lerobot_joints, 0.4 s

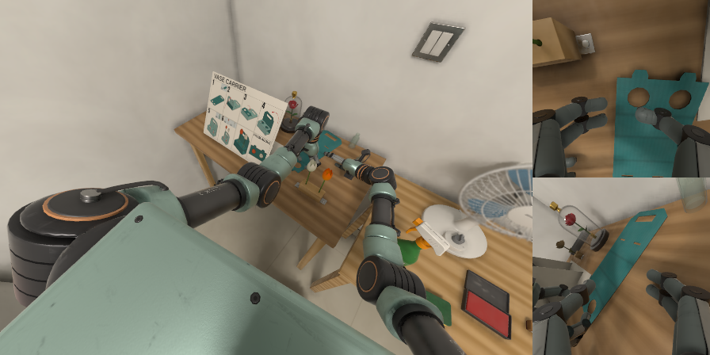R joints 35 -11 56 45 -52 69, 716 30 58, 54 71 -46, 37 -69 -63, 70, tips 0 -45 146, 12 43 147, -12 43 147. L joints 50 -11 49 -7 -98 -106, 647 137 34, 0 0 -100, 39 92 0, 34, tips 0 26 129, 12 -25 131, -12 -25 131. Torso joints 686. Base. Head 29 54. Camera 119 35 638, 51 28 -81, 48 -88 0
{"right_j1.pos": 34.6, "right_j2.pos": -11.3, "right_j3.pos": 55.6, "right_j4.pos": 44.9, "right_j5.pos": -52.3, "right_j6.pos": 69.1, "right_grip.pos": 56, "right_thumb_x.pos": 0.0, "right_thumb_y.pos": -44.8, "right_thumb_z.pos": 145.9, "right_index_x.pos": 11.5, "right_index_y.pos": 42.9, "right_index_z.pos": 146.8, "right_middle_x.pos": -11.5, "right_middle_y.pos": 42.7, "right_middle_z.pos": 146.8, "left_j1.pos": 49.6, "left_j2.pos": -10.5, "left_j3.pos": 48.5, "left_j4.pos": -7.0, "left_j5.pos": -98.3, "left_j6.pos": -105.9, "left_grip.pos": 27, "left_thumb_x.pos": 0.0, "left_thumb_y.pos": 26.0, "left_thumb_z.pos": 129.1, "left_index_x.pos": 11.5, "left_index_y.pos": -24.7, "left_index_z.pos": 130.6, "left_middle_x.pos": -11.5, "left_middle_y.pos": -24.7, "left_middle_z.pos": 130.7, "t1.pos": 685.6, "forward.pos": 0.0, "left.pos": 0.0, "turn_left.pos": 0.0, "pan.pos": 28.9, "tilt.pos": 53.9}

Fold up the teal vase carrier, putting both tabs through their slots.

{"right_j1.pos": 34.6, "right_j2.pos": -11.3, "right_j3.pos": 55.5, "right_j4.pos": 45.0, "right_j5.pos": -52.3, "right_j6.pos": 69.0, "right_grip.pos": 56, "right_thumb_x.pos": 0.0, "right_thumb_y.pos": -44.6, "right_thumb_z.pos": 145.9, "right_index_x.pos": 11.5, "right_index_y.pos": 43.1, "right_index_z.pos": 146.8, "right_middle_x.pos": -11.5, "right_middle_y.pos": 43.1, "right_middle_z.pos": 146.8, "left_j1.pos": 48.1, "left_j2.pos": -10.1, "left_j3.pos": 45.6, "left_j4.pos": -6.9, "left_j5.pos": -93.9, "left_j6.pos": -106.2, "left_grip.pos": 26, "left_thumb_x.pos": 0.0, "left_thumb_y.pos": 25.9, "left_thumb_z.pos": 129.2, "left_index_x.pos": 11.5, "left_index_y.pos": -24.1, "left_index_z.pos": 130.7, "left_middle_x.pos": -11.5, "left_middle_y.pos": -24.1, "left_middle_z.pos": 130.7, "t1.pos": 685.7, "forward.pos": 0.0, "left.pos": 0.0, "turn_left.pos": 0.0, "pan.pos": 28.9, "tilt.pos": 53.9}
